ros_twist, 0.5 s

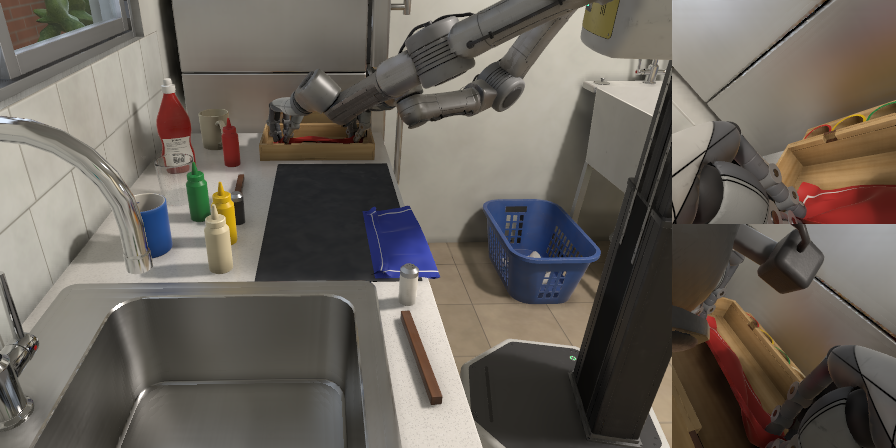R 623 -160 954, 18 -19 -97, 67 -69 26, 0, tips 17 44 133, 25 58 136, 6 56 135, -11 52 132. L 810 -121 954, 25 -21 -95, -74 59 -32, 0, tips 17 -43 136, 26 -55 136, 6 -55 137, -11 -51 131. Base. Camera 431 1155 1400, 16 -87 -47, -98 -18 0

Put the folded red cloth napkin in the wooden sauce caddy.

right_twist: {linear: {x: 0.000, y: 0.000, z: 0.000}, angular: {x: 0.00, y: 0.00, z: 0.00}}
right_gripper: {position: 0.015}
right_thumb: {thumb_x: -0.002, thumb_y: -0.033, thumb_z: 0.007}
right_index: {index_x: 0.002, index_y: 0.031, index_z: 0.005}
right_middle: {middle_x: 0.000, middle_y: 0.022, middle_z: 0.004}
right_ring: {ring_x: 0.000, ring_y: 0.027, ring_z: 0.000}
left_twist: {linear: {x: -0.001, y: 0.000, z: 0.001}, angular: {x: 0.00, y: 0.00, z: 0.00}}
left_gripper: {position: 0.015}
left_thumb: {thumb_x: -0.005, thumb_y: 0.050, thumb_z: 0.009}
left_index: {index_x: 0.003, index_y: -0.039, index_z: 0.005}
left_middle: {middle_x: 0.001, middle_y: -0.034, middle_z: 0.003}
left_ring: {ring_x: 0.000, ring_y: -0.029, ring_z: 0.001}
cmd_vel: {linear: {x: 0.000, y: 0.000}, angular: {z: 0.000}}
